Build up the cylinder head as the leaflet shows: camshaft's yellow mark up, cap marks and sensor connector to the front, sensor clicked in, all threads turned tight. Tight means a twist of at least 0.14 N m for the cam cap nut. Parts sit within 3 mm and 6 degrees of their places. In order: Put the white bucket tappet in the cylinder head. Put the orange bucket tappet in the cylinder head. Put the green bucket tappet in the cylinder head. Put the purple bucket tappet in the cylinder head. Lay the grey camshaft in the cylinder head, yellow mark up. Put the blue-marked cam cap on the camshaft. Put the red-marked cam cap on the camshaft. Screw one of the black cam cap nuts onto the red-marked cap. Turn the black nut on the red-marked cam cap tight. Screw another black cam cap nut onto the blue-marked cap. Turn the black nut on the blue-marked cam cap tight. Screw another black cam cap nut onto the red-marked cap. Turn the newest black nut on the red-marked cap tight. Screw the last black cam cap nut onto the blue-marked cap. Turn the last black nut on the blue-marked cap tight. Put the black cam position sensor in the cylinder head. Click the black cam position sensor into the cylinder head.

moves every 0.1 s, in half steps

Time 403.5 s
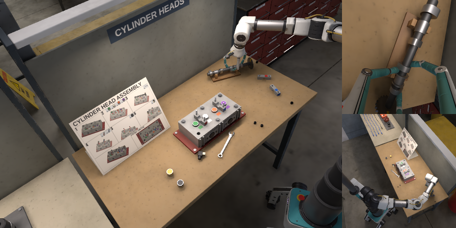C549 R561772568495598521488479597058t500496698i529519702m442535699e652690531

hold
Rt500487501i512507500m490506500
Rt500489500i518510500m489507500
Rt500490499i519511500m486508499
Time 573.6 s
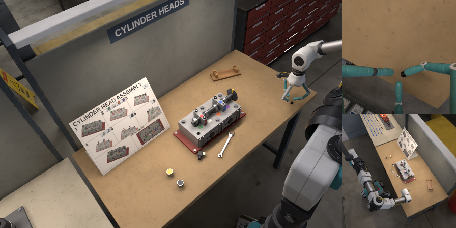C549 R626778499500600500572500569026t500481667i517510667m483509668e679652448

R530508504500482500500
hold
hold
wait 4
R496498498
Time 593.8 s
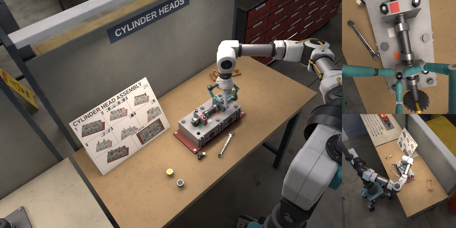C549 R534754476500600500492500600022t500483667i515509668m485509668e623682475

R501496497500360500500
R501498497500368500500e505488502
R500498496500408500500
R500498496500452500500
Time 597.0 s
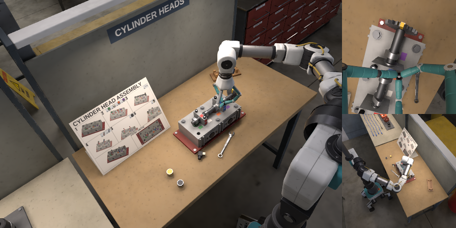C549 R534754476499600499539500408008t500490666i509505667m490505667e623686474

R500496496502640499500
R500496496502642499500
R500496496500642500500
R500496496500640500500
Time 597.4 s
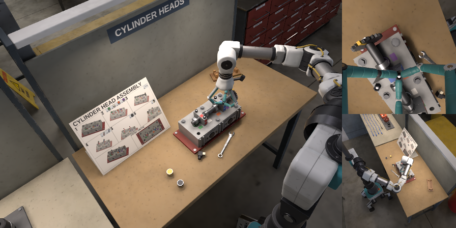C549 R534754476500600500456500410008t500490666i509505667m490505667e623689473

R500496496500640500500
R500496496500632500500
R500496496500594500500
hold
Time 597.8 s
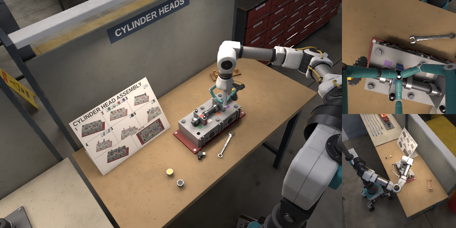C549 R534755476499600500409499459008t500490666i509505667m490505667e623691472

hold
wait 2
Rt500505498i493495496m508497496
R500494496502494499500t500502499i497498499m503499499
R500496496502480499500t500499500i501500500m499500500
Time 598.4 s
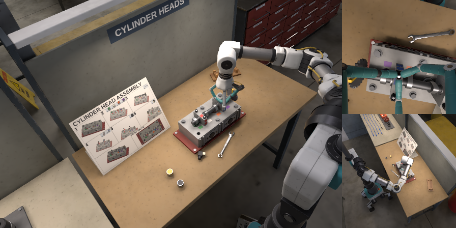C549 R534754476500600500408500461009t500489667i509505667m490505667e623691472

R501496497500458500500i501501500m499501500
R501496497500424500500t500499499i502501499m499501499
R501496497500392500500t500498499i502501499m498501499
R499498498500372500500t500496500i503502500m497502500
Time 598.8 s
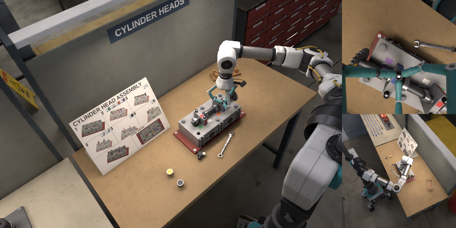C549 R534754476500600500430500428014t500487666i511506667m488506667e623690473

R499498498500364500500t500496500m497502500
R501498497500362500500t500498500i502501500
R501498497500360500500t500499500i502501500
R501498497501360502500t500500501
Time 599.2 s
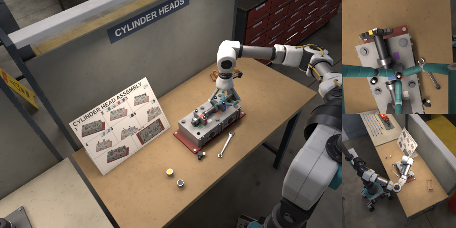C549 R534754476500600499505499400021t500483666i514508667m485508667e623688473

R498496497501360502500i501501501m500501501e505482504
R500496496501360502500t500500501
R501496497502360499500
R501498497502360499500
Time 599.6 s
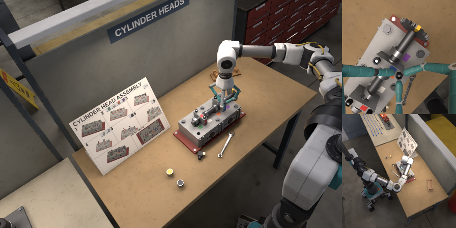C549 R534754476500600500578500438022t500483667i515509668m485509668e623685474

R501498497500360500500
R501498497500360500500
R499496498500360500500
R501498497500360500500
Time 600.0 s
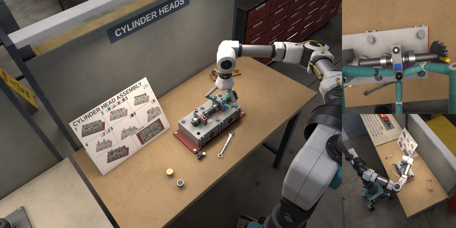C549 R534754476500600500598500518022t500483667i515509668m485509668e623684474

R500498496500362500500
R501496497500362500500
R501496497500360500500
R501498497500360500500
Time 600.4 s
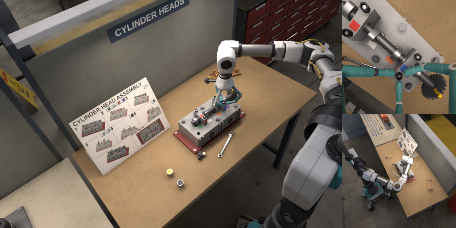C549 R534754476500600500553500585022t500483667i515509668m485509668e623683475

R498498497500360500500
R498498497500360500500
R498496497500360500500
R501496497500360500500
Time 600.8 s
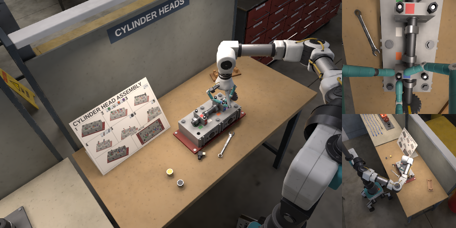C549 R534754476500600500471500596022t500483667i515509668m485509668e623681475

R501498497500368500500
R501498497500408500500
R501498497500452500500
hold
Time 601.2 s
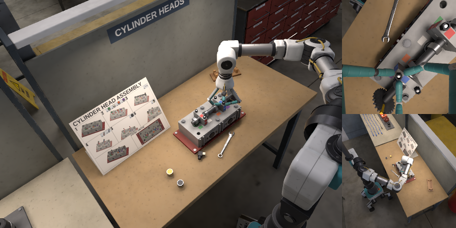C549 R534754476500600500422500562022t500483667i515509668m485509668e623681475

hold
hold
Rt500503500i498498500m503498500
R500496496500502500500t500505500i496497500m505497500
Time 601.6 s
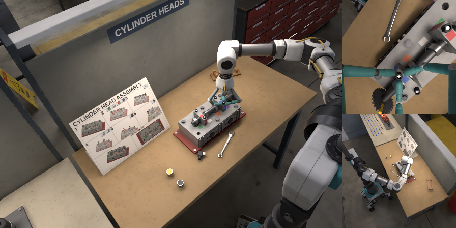C549 R534754476500600500421500561018t500485667i514508668m486508668e623680475

R500496496500504500500t500505500i496497500
R498498497500508500500t500505500i495498500m505497500
R499498498500518500500t500505500i495498500m505497500
R499498498500534500500t500499500i495498500m500500499
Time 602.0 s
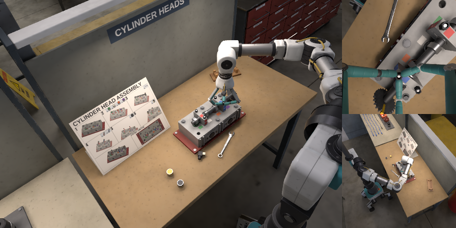C549 R534754476500600500425500567010t500489669i510505668m490506669e623681475

R499498498500570500500t500503497i497498497m504498497e504498500
R501498497500604500500t500507495i493496495m508495495
R501498497500628500500m508495495
R500498496500638500500t500508496i492496495m508495495
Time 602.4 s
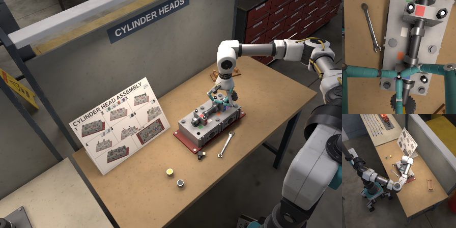C549 R534754476500600500478500597009t500489667i509505667m491506667e623681475

R500498496500640500500i491495494m509494494
R500496496500640500500t500509495i490495494m510494494
R501496497500640500500
R501496497500640500500
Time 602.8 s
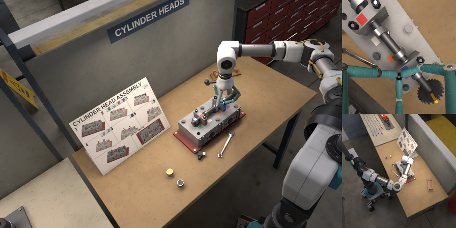C549 R534754476500600500558500581008t500490667i509505667m490506667e623683475

R501496497500640500500i491494494m510493494
R500496496500642500500
R500496496500642500500
R500496496500640500500e502504499
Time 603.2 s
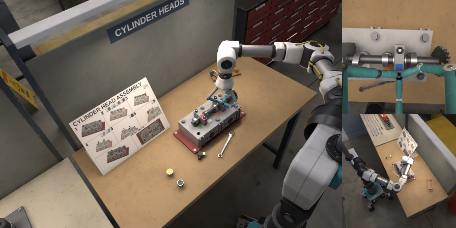C549 R534754476500600500600500510008t500490667i509505667m491506667e623684474

R500496496500640500500
R500496496500640500500
R500496496500640500500
R500496496500640500500
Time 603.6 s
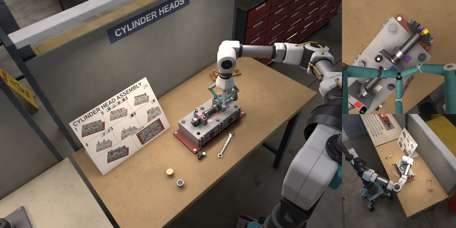C549 R534755476499600499573500432008t500490667i509505667m491506667e623686474

R500496496502642499500
R500496496502642499500
R498496497500640500500
R498496497500640500500
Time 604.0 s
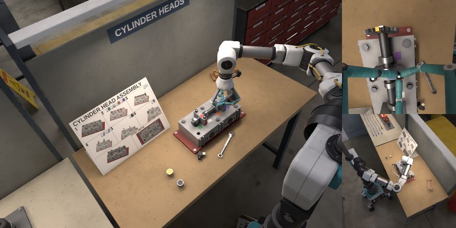C549 R534755476499600500497500400008t500490667i509505667m491506667e623688473

R498496497500640500500
R498496497500640500500
R498496497500640500500
R498496497500634500500
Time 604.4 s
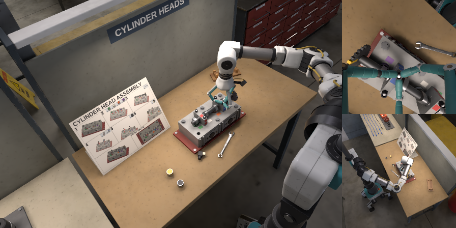C549 R534755476499600500424499435008t500490667i509505667m491505667e623690472

R498496497500594500500
R498496497500550500500e504498500
hold
hold
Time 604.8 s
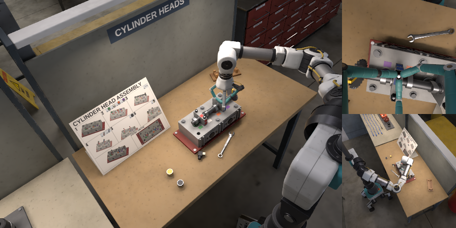C549 R534755476499600500407499463008t500490667i509505667m491505667e623691472

hold
R501492497502496499500t500506496i492496495m507495495
R501490497502492499500t500502499i497498499m503498499
R499490498502478499500t500499500i501500500m499500500
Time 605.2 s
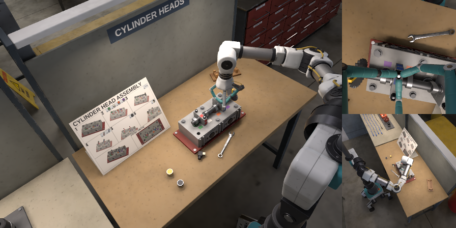C549 R534754476499600500408500460009t500489667i509505668m490505668e623691472

R499492498500458500500t500499500i501501500m499501500
R501494497500424500500t500499499i502501499m499501499
R501496497499392498500t500498499i502501499m498502499
R500496496502370499500t500495500i505502500m496503500
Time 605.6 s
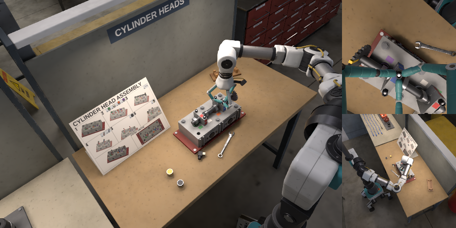C549 R534754476499600500437500422015t500486667i512507667m488507667e623689473

R500498496502362499500i504502500
R501498497500360500500i502502500
R501498497500360500500
R501498497500362500500
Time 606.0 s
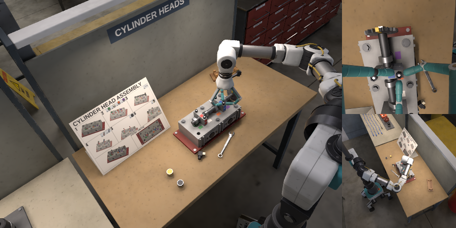C549 R534754476500600500516500401022t500482667i515509667m485509668e623687473

R500498496500362500500
R501498497500360500500
R499496498500360500500
R501498497500360500500
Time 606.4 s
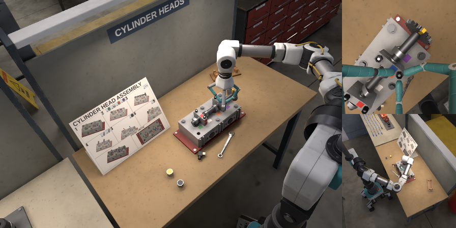C549 R534754476500600499584500446022t500482667i515509667m485509668e623686474

R501498497500360500500
R501496497501360502500
R501496497501360502500
R500496496500360500500
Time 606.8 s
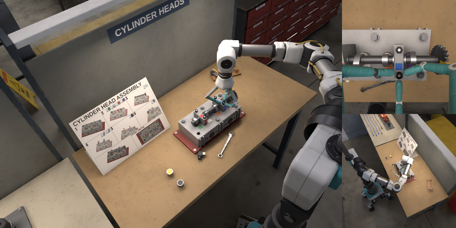C549 R534754476500600500596500527022t500482667i515509667m485509668e623684474

R500498496500360500500
R500498496500360500500
R501498497500362500500
R501498497500362500500e506484503
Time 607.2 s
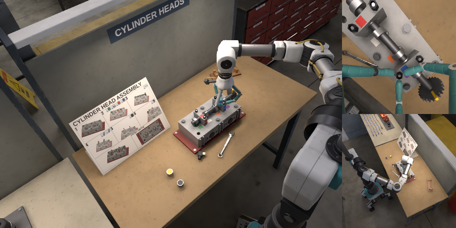C549 R534754475500600500544500590022t500482667i515509667m485509668e623683475

R501498497500360500500
R499496498500360500500
R500496496500360500500
R501496497500360500500
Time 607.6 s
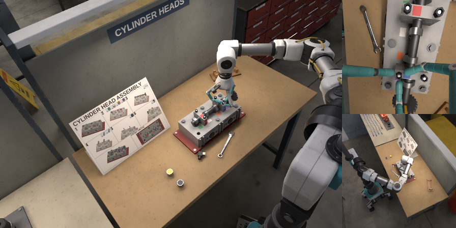C549 R534754476500600500462500592022t500482667i515509667m485509668e623680475

R501496497500368500500
R501498497500408500500
R500498496500452500500
hold
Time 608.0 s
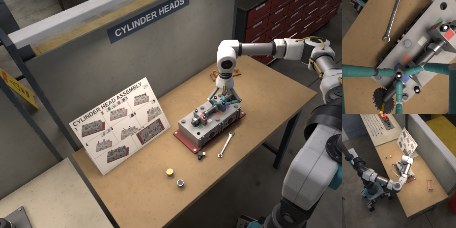C549 R534754476500600500421500562022t500482667i515509667m485509668e623680475

hold
hold
Rt500503500i498499500m502498500
R501498497500502500500t500505500i496497500m504497500
R501498497500504500500t500505500m504497500
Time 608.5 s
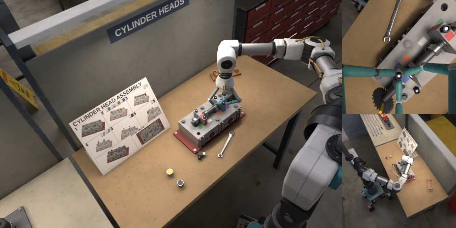C549 R534754475500600500421500561017t500485667i513508667m487507668e623680475

R501498497500508500500t500505500i496498500m505498500
R501498497500518500500t500505500i496498500m501500500
R501498497500534500500t500499500i496498500
R499498498500572500500t500504497i496497497m506496496
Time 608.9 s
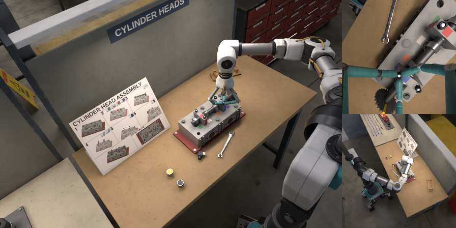C549 R534754475500600500428500569010t500489668i510505668m489507668e623680475

R499498498500608500500t500512492i487493491m515490490
R501498497500632500500t500517489i482491487m519488487
R500498496502642499500t500517489i480489485m521488485
R500498496502644499500t500514492i479488485m522488485
